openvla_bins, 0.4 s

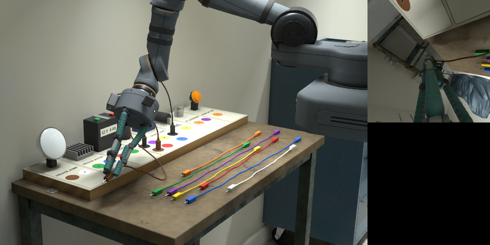R -170 107 1350, -32 83 -45, 32 54 78, 14. Base. Camera 585, 1 -96 -29

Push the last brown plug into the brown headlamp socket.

120 92 125 188 77 95 0 128 128 128
